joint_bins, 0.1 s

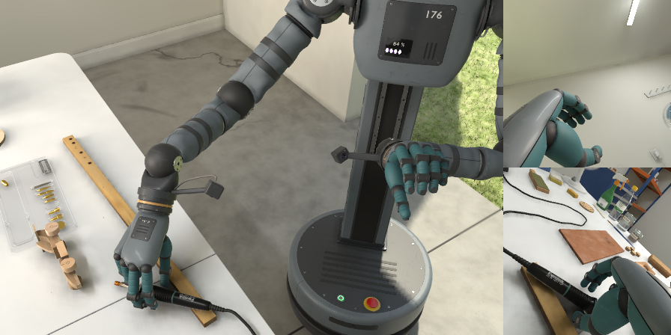R joints 35 34 -3 64 39 -55 -5, 596 -379 24, 19 9 -98, 98 -14 18, 38, tips 15 20 124, 24 73 126, 6 74 125, -10 40 66, -22 39 60. L joints 29 13 -68 104 92 76 -95, 489 3 226, 99 14 -9, -9 -1 -100, 43, tips 15 -18 124, 21 -75 125, 4 -76 125, -12 -77 122, -27 -79 109. Torso joints 636. Camera 1064 -104 771, -73 -17 -67, -22 98 0

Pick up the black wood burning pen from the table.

128 127 128 126 128 130 127 102 128 128 128 128 128 128 128 128 128 128 128 128 128 128 128 128 128 128 128 128 128 128 114 128 128 128 128 128 128 128 128 128 128 128 128 128 128 128 128
